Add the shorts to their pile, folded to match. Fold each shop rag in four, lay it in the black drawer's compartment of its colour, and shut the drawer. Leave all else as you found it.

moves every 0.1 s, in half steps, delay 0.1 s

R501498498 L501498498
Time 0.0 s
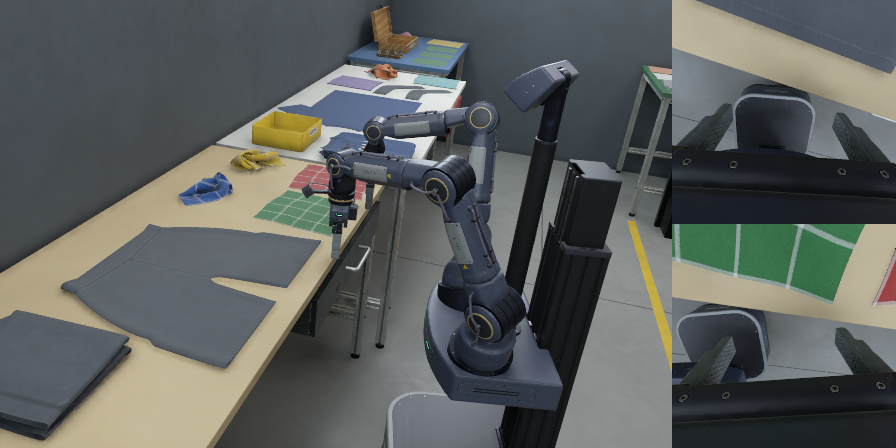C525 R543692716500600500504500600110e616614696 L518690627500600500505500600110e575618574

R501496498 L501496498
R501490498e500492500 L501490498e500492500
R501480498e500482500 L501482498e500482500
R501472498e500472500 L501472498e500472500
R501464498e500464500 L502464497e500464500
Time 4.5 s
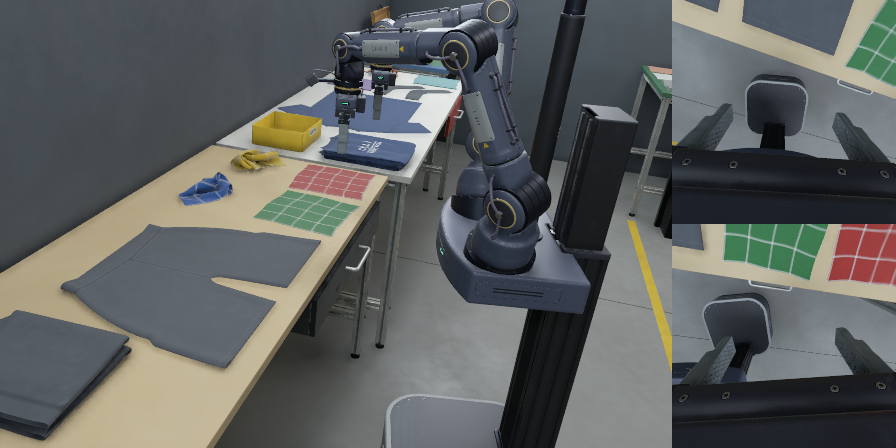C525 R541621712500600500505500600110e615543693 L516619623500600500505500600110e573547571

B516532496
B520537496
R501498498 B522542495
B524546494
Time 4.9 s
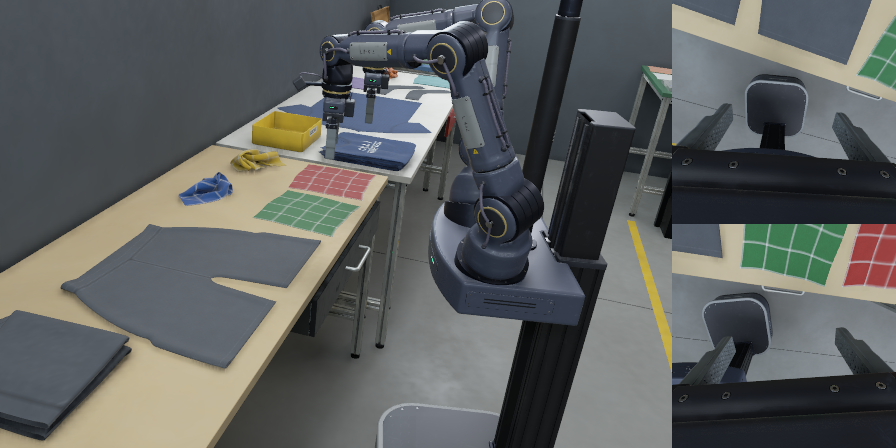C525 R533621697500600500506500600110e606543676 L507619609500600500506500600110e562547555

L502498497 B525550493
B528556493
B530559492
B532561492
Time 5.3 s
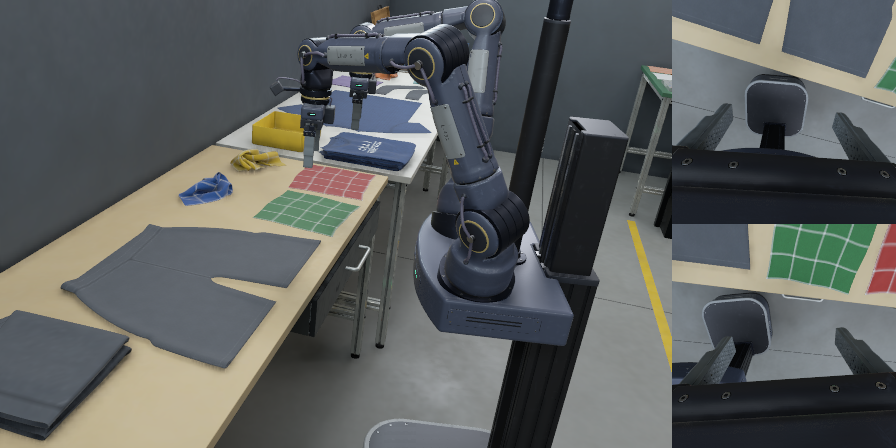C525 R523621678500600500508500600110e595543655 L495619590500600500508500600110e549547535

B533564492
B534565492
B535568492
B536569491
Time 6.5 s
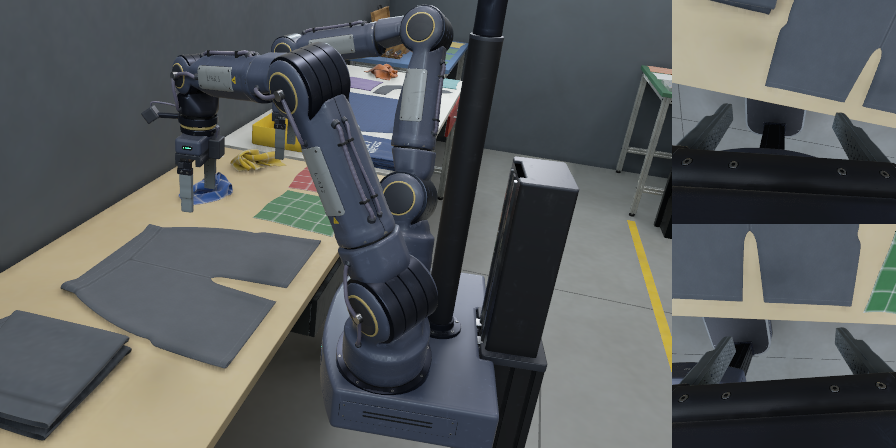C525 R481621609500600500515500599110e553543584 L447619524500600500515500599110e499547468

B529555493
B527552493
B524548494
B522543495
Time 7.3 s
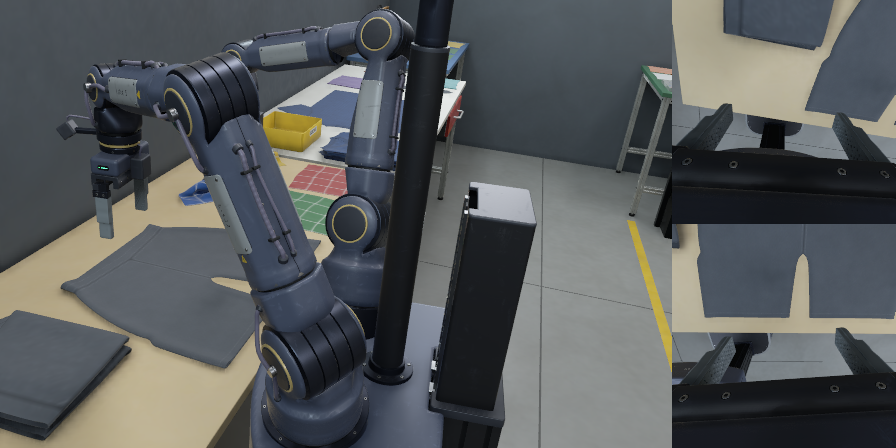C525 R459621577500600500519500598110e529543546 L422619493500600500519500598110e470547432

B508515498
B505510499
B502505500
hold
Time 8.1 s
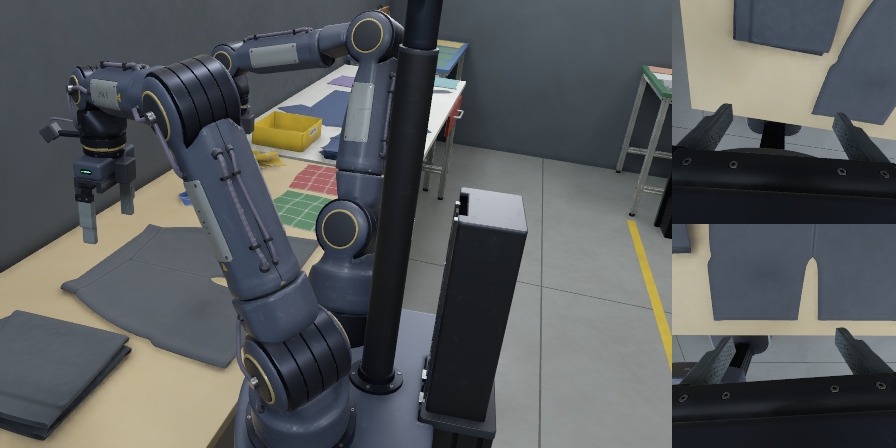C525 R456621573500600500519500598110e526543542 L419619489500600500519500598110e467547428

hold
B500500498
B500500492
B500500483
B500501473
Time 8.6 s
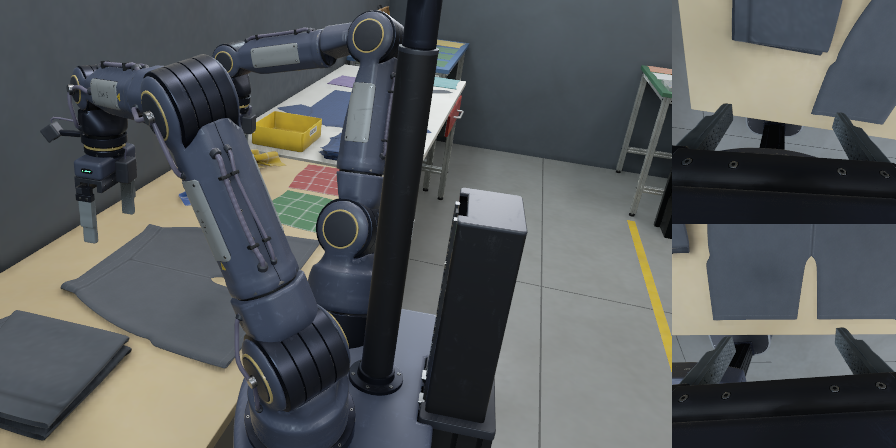C525 R458621574500600500520500598110e526543542 L419619490500600500520500598110e467547429

B500501464
B501501455
B501501448
B501501440
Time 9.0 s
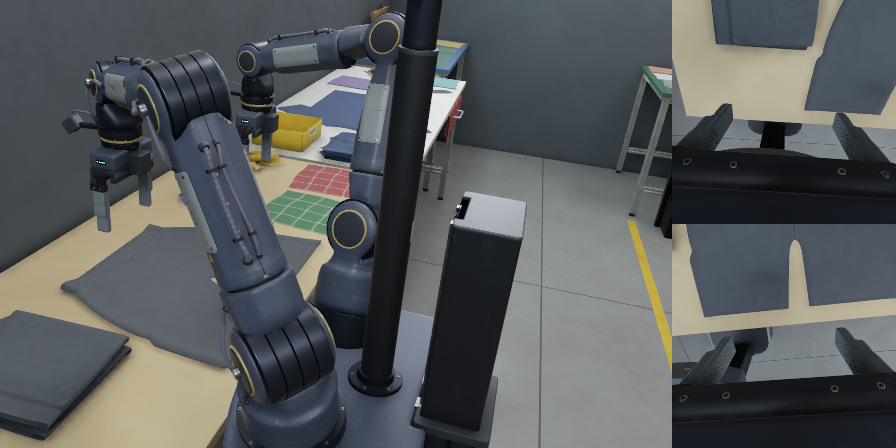C525 R473621582500600500533500594110e537543541 L424619504500600500533500594110e462547437

B500501434
B500501427
B501502422
B501502420
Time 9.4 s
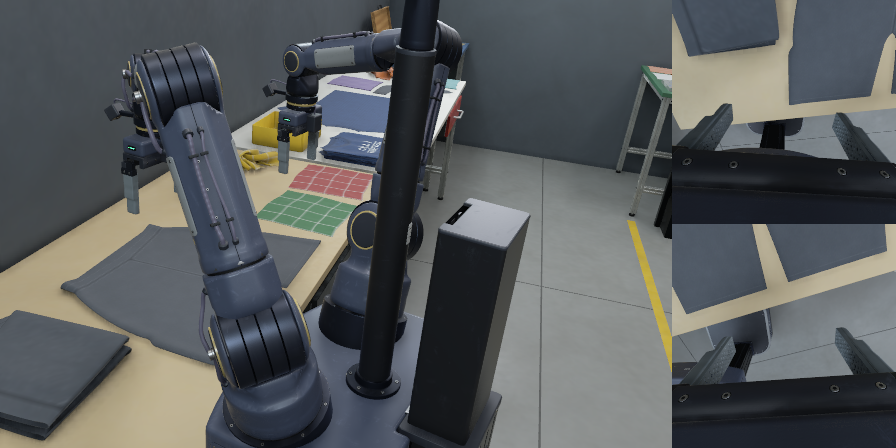C525 R495621589500600500549500587110e549543538 L433619521500600500549500587110e459547446

B501502415
B501501413
B501501412
B501502414
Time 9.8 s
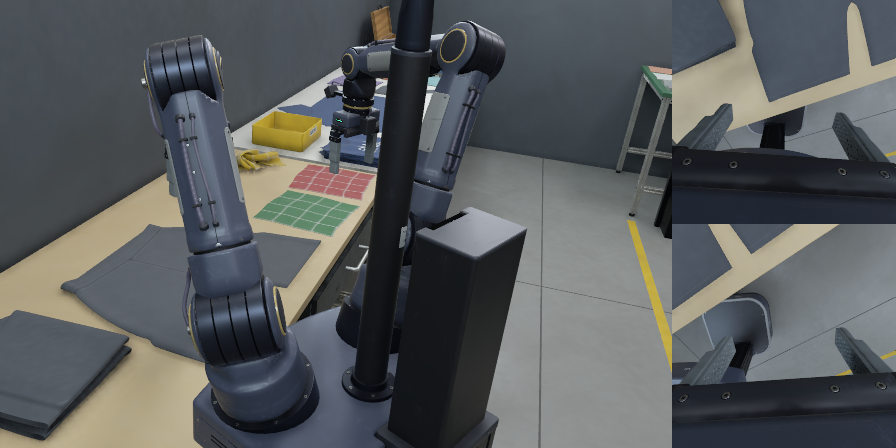C525 R526621592500600500569500573110e566543530 L449619541500600500569500573110e457547462

B500502417
B501502418
B501501422
B501501428
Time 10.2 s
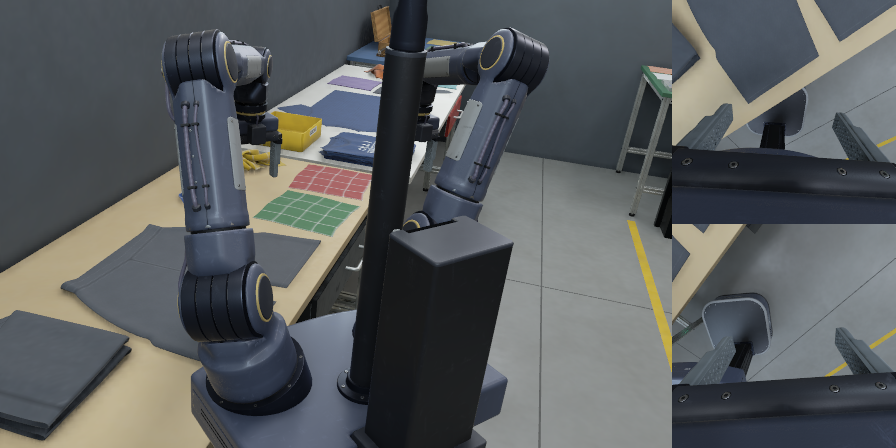C525 R557621588500600500584500554110e581543518 L470619557500600500584500554110e459547478

B500501433
B500502438
B500501447
B501501453
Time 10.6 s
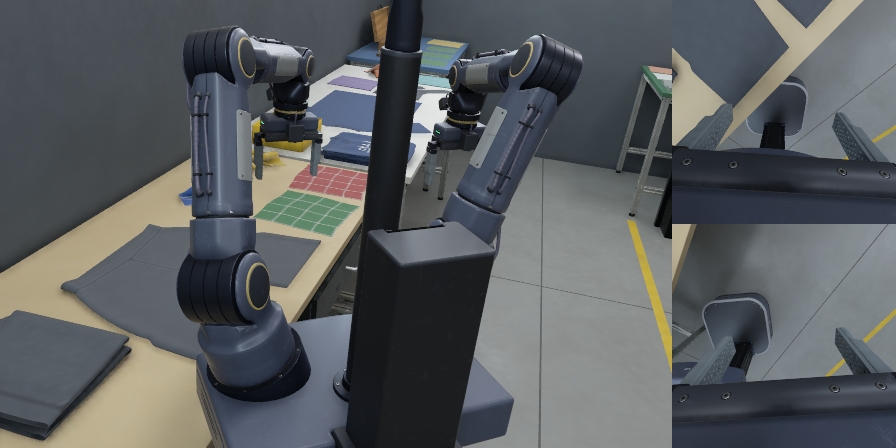C525 R582621579500600500593500536110e593543503 L491619566500600500593500536110e465547493

B501501462
B500501471
B500500480
B500500491
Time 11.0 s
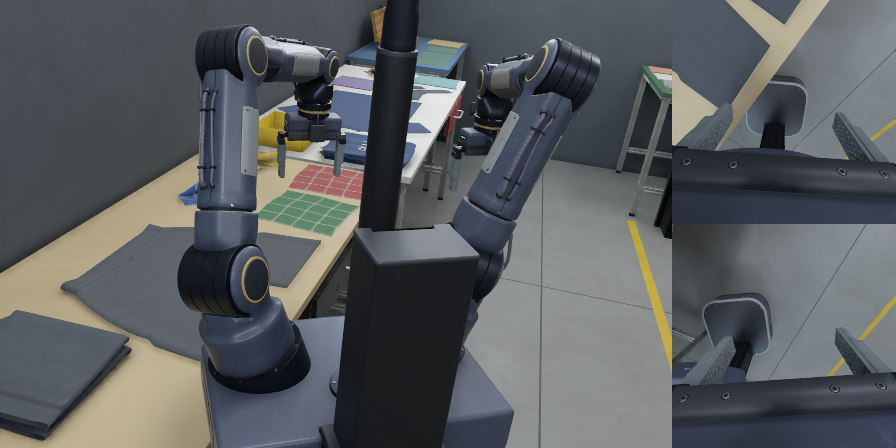C525 R591621574500600500596500528110e595543498 L499619568500600500596500528110e467547498

hold
hold
hold
hold
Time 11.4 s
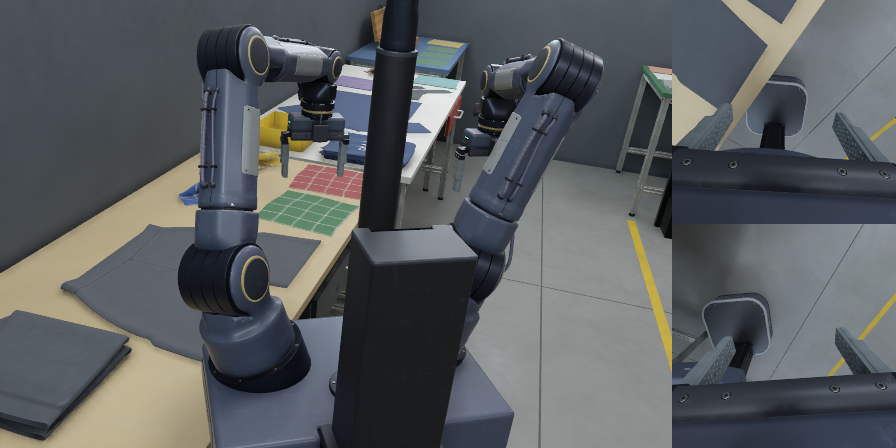C525 R592621573500600500596500527110e596543497 L500619569500600500596500527110e468547498

R482506491500502500500 L480504497500502500500
R461514485500504500495 L460512496500504500495
R441520478500506500500 L440518496500506500500
R430524475500508500491 L430522495500508500491
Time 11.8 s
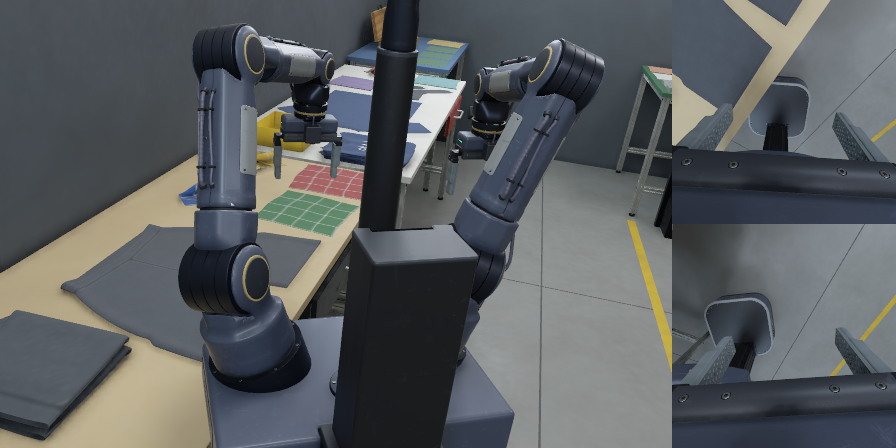C525 R587623571500600500597500525110e596543497 L495621568500600500597500525110e466547498

R423528472500510500500 L421522496500510500500
R421530471500510500487 L418524497500510500488
R421530471500510500500 L417524496500510500500
R420530470500510500496 L417526496500510500496
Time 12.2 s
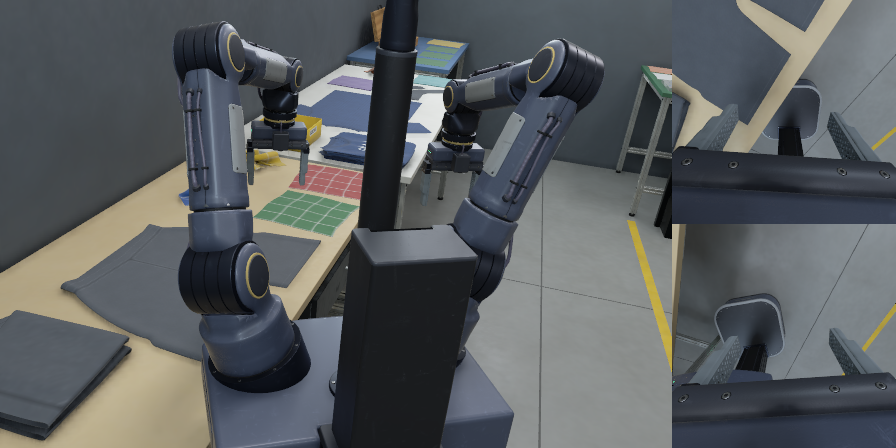C525 R570630565500600499598500518097e596543497 L477626568500600499598500518098e457547495

R418530471502510501500 L417526496500510500500
R418532471502510501497 L417526496500508500496
R418532471500510500500 L417526496502508501500
R420532470500510500496 L417526496502510501497
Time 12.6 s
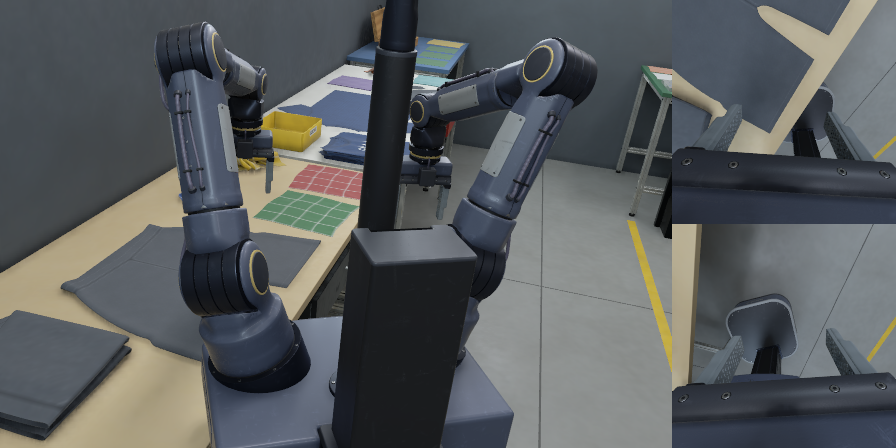C525 R555636561500600500599500511090e595543501 L462631568500600499599500512090e452547495

R418530471500510500500 L417524496500510500500
R421530471499510502496 L418524497500510500496
R421530471500510503500 L418526497500510500500
R421532471502510501496 L418526497500510500497
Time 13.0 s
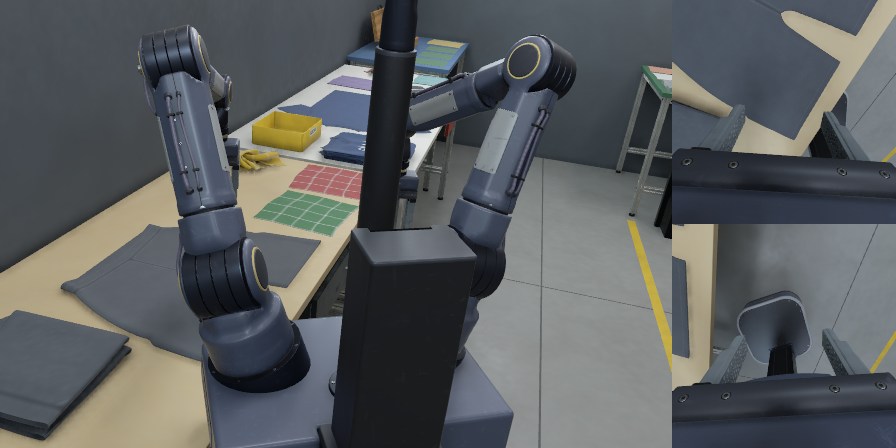C525 R537644554500600500600500503082e589544512 L443638567500600500600500504083e445549495

R420532470500510500500 L417526496500508500500
R418532471500510500497 L418524497502508501496
R420530472502510501500 L418526497502510501500
R421532471502510501496 L418524497502510501496
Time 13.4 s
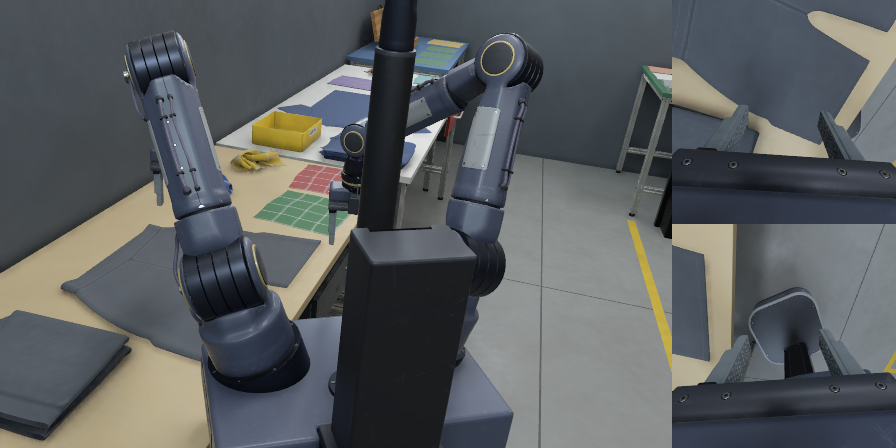C525 R520651549501600500600499496075e577546523 L426643567500600500600500497076e439553496

R421532471499510502500 L418526497500510500500
R421532471499510502496 L421526496500510500497
R424536468499510502500 L421532496500510500500
R429540464502508501497 L426538500502508501496
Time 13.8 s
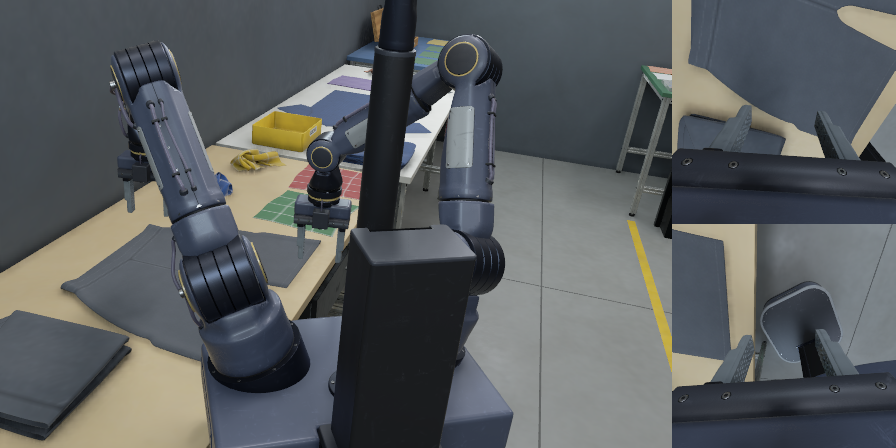C525 R505657544501600500599499490067e566548528 L411648567501600500600499491069e434556498

R431544461502508501500 L432548502502508501500
R435544459500508500497 L441554504500508500496
R435548459500506500500e419530512 L441560504500508500500
R435548459499506502496 L441560507502506501497
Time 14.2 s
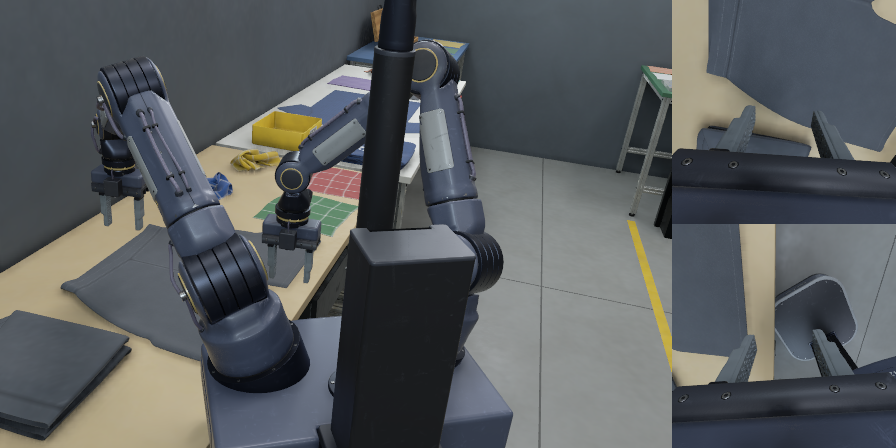C525 R489667535501600500599499484061e545554531 L396660568501600500599499484061e426566504

R435548459500506503500 L441560507500506503500
R435546459502508501497 L444560507499508502496
R437546460502508501500 L445558505500508500500
R437546460499506502496 L442560505502506501496
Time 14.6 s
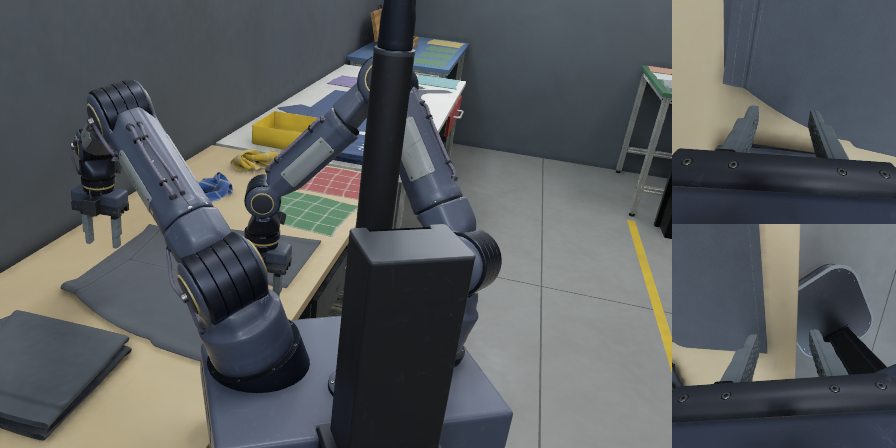C525 R477676528501600500598499479054e532559531 L385672569501600499598499480054e420575509

R437546460499506502500 L442560505502506501500
R437546460500506500500 L444558507502508501500
R441542461502506501500 L448554505500508500500
R449538465502506501496e448542485 L453548504500506500496
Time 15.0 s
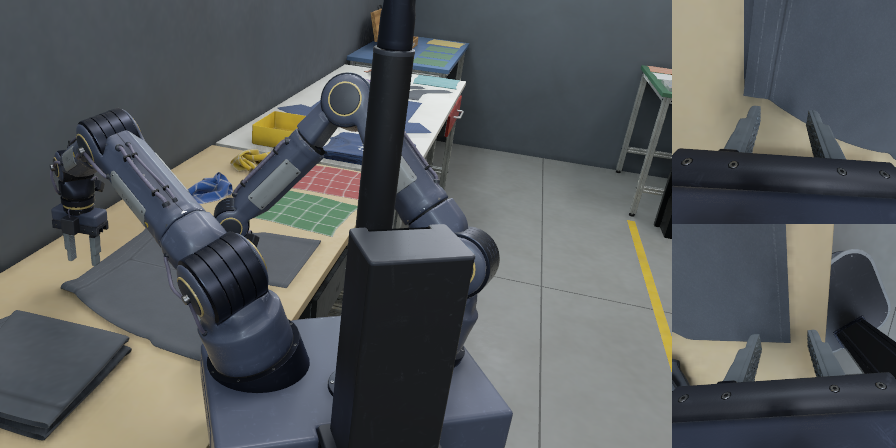C525 R462687519501600500597499474050e513569525 L371686571501600500597499474050e412593513

R460530473e462536490 L463538504502504501500
R469524481499504502500e471530492 L473528505500504503500
R483512489 L486514502
hold
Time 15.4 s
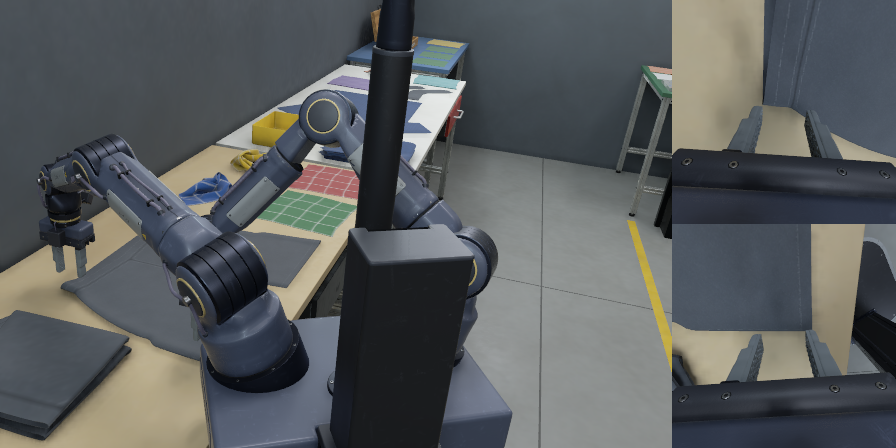C525 R455692515500600500596500472046e508575523 L365692572500600500596500472046e410601515

hold
hold
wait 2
R504496498 L504494498
hold
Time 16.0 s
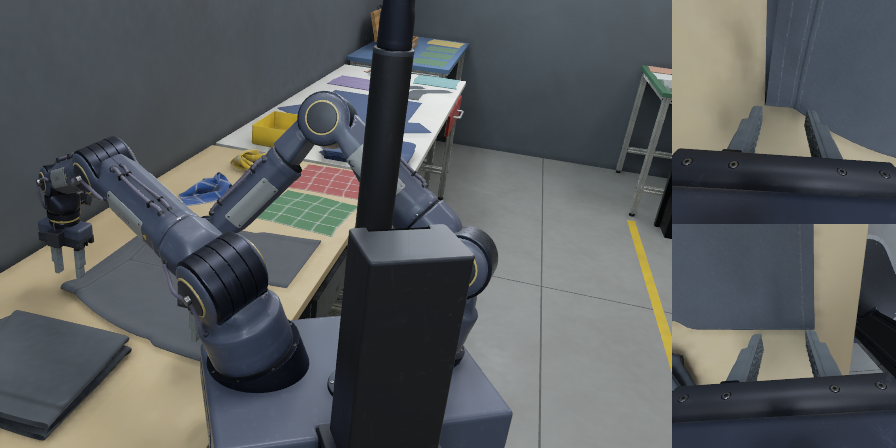C525 R455692515500600500596500472046e507575523 L364692572500600500596500472046e410603515

hold
L504498498
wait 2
R504506498 L504504498
R504514498 L506512499
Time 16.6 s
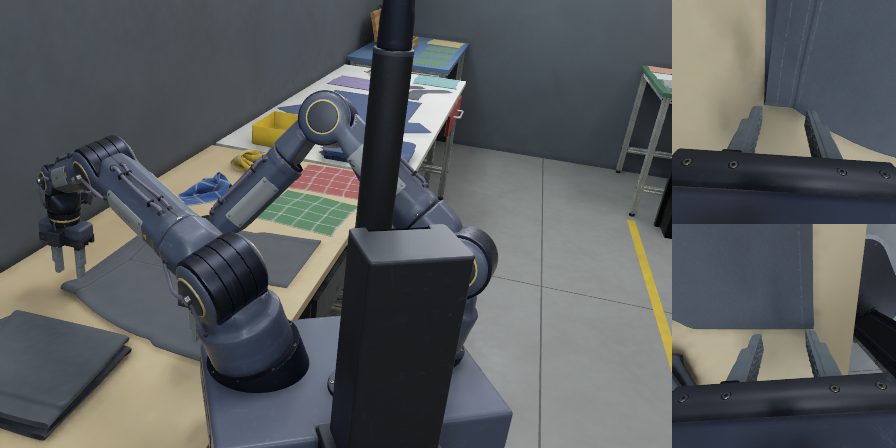C525 R455692515500600500596500472046e507575523 L365692572500600500596500472046e410602515

R507524498 L508524499
R506528499 L510528500
R507530501 L510530500
R507530501 L510530500
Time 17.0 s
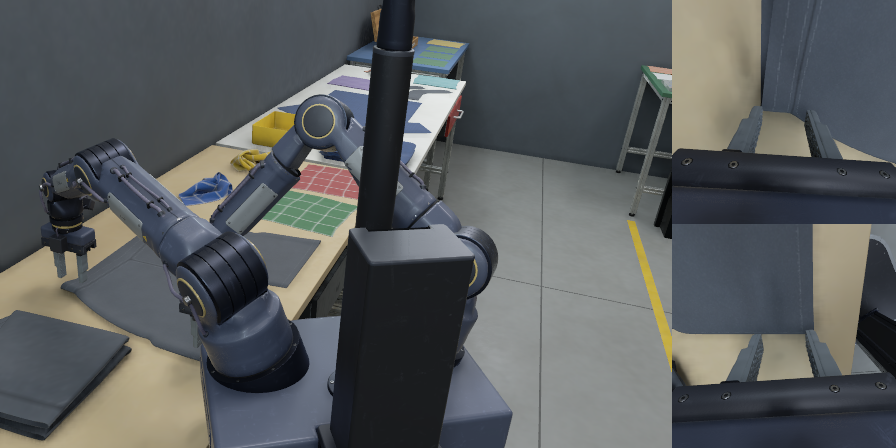C525 R456696514500600500596500472046e506577523 L366696572500600500596500471046e410604516

R506524499 L508522499503500500500
R504516498 L506514499
R504508498 L504506498
hold
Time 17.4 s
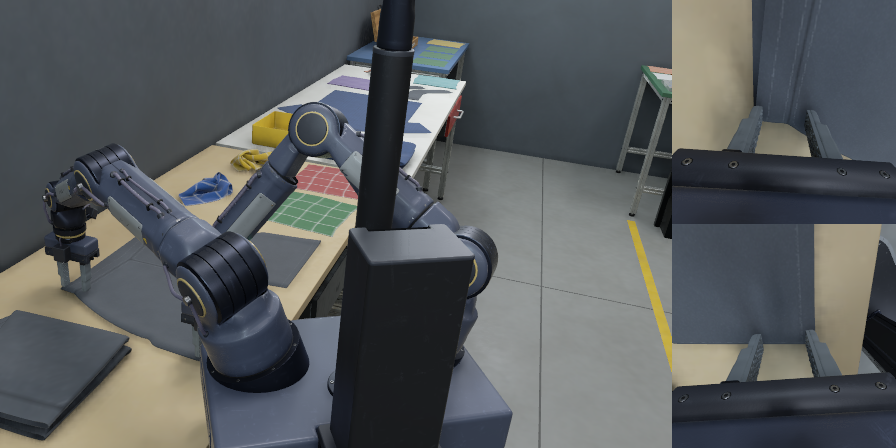C525 R457702515500600500596500472046e503580522 L367702572500600501596500471046e410607516

hold
hold
R501500498 L503498500
R501502498 L503502500
R501504498 L503504500
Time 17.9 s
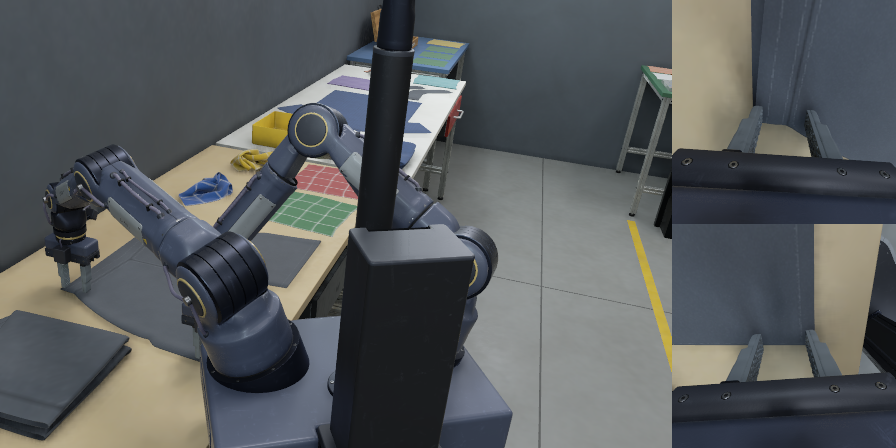C525 R457702515500600500596500472046e503581522 L367702572500600501596500471046e410607517

R503504500 L502506497
R503504500 L502504497
R504506498 L504504498
R501506498 L503504500
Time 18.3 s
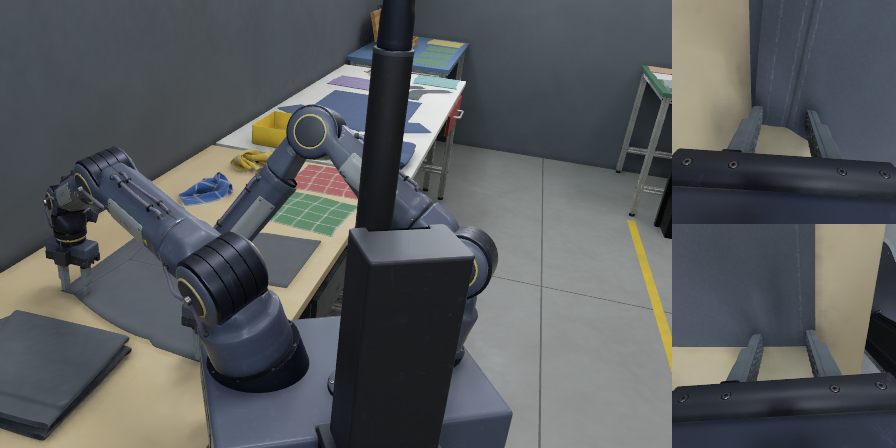C525 R457703515500600500596500472046e503581522 L367704572500600501596500471046e410608517

R501506498 L503506500
hold
hold
R503502500500500500494 L504506498498500499494
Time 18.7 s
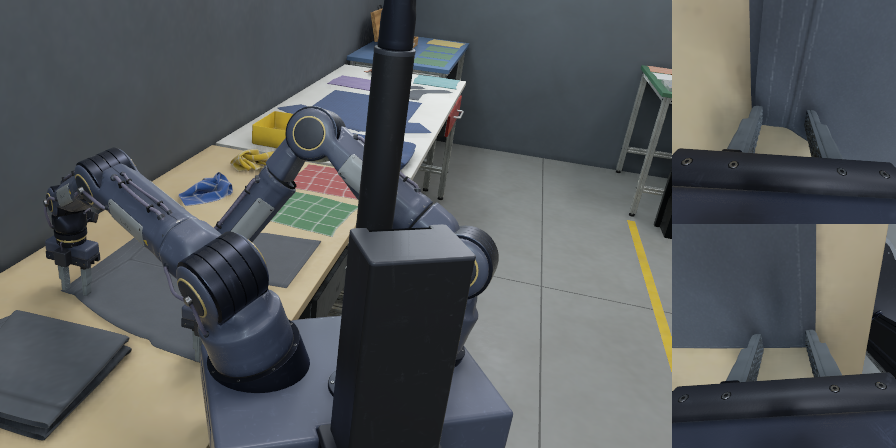C525 R457704515500600500596500472046e502582522 L367704572500600501596500472046e410609517

R501504498
R500504500500500500490 L505504497500500500490
R497502500 L508504496
R497504500500500500490 L508504496498500499490
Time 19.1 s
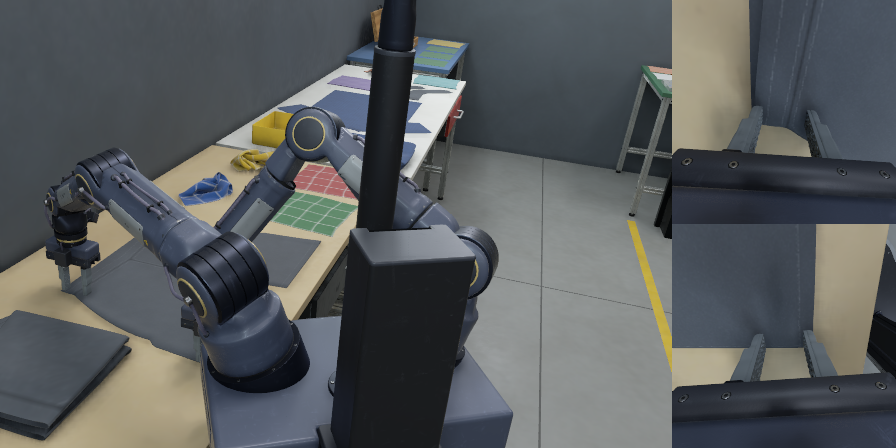C525 R456704515500600500596500472036e502582522 L367704572500600501596501472043e410609517

L509504495498500499494
R498502499502500501495 L509504495498500499490
R497504500 L511504496
R497504500499500502496 L510504497498500499490
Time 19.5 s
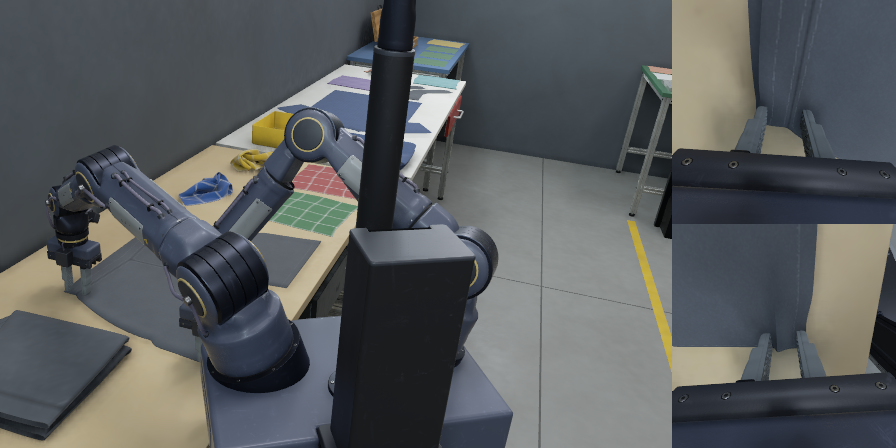C525 R455704515500600501596500472026e502583522 L368704572500600500596500472027e410607517

L508506496500500500495
R498502499500500500494 L509504495501500498490
R498504499
R498504499500500500496 L507504495498500499496
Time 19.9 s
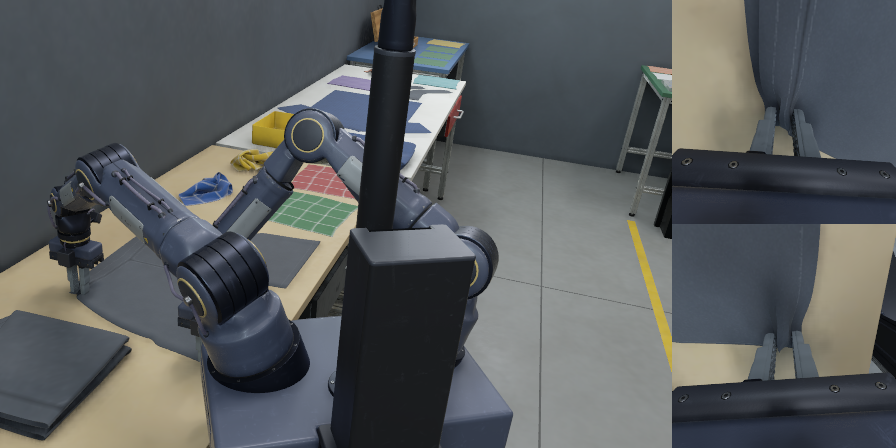C525 R455704515501600501596500472017e501583522 L369704572500600501596500472017e410606517

R498504499
R498504499499500502495 L508506496500500500495
R497504500 L509506495500500500500
R498504499500500500496 L509504495498500499495
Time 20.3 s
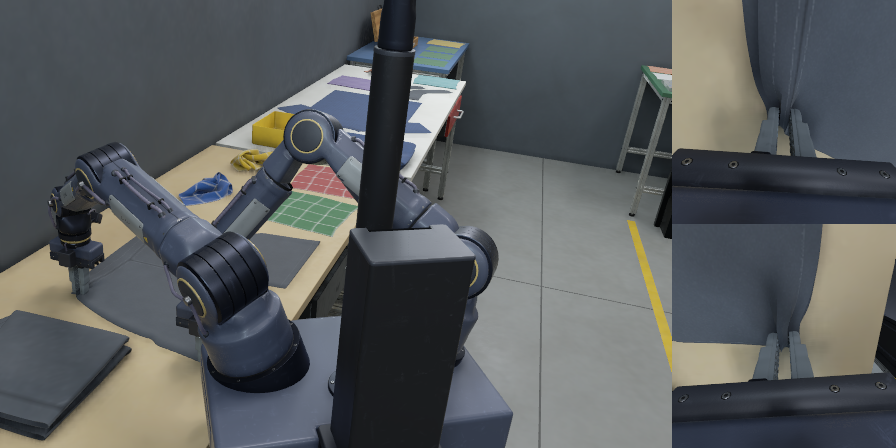C525 R454704515500600500596500472010e501583522 L370704572500600501596500472011e410606517

R498504499 L509504495
R498504499 L508506496500500500495
R498504499 L509506495500500500495
R498504499 L508504496
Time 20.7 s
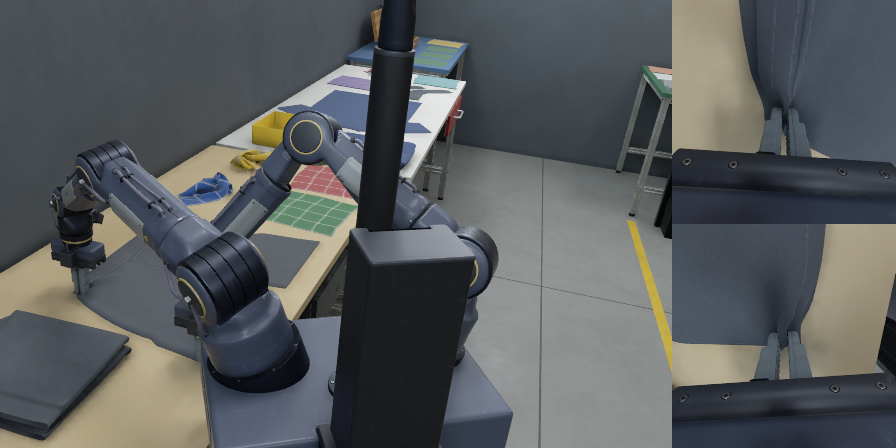C525 R453704516501600501596500472008e501584522 L371704571500600501596501472005e411605517

hold
hold
L505504497498500499490
hold
L505506497
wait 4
